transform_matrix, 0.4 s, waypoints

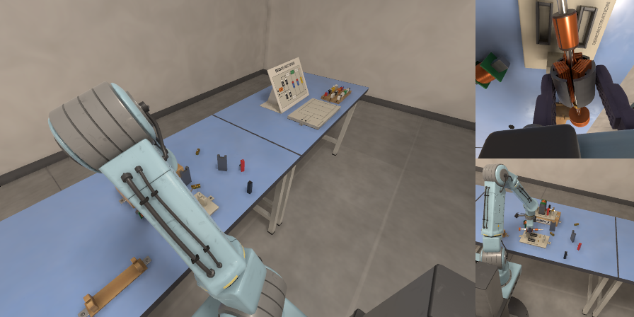R 460 -64 865, 0 0 -100, -95 -32 0, 39. Base. Camera -4 121 1458, 50 -57 -65, -75 -66 0
matrix: 0.317 -0.948 -0.002 0.460 -0.948 -0.317 0.002 -0.064 -0.002 0.001 -1.000 0.865; gripper: 0.039
base: 0.000 0.000 0.000

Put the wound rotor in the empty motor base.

matrix: 0.001 -1.000 0.005 0.467 -1.000 -0.001 -0.003 -0.094 0.003 -0.005 -1.000 0.841; gripper: 0.000
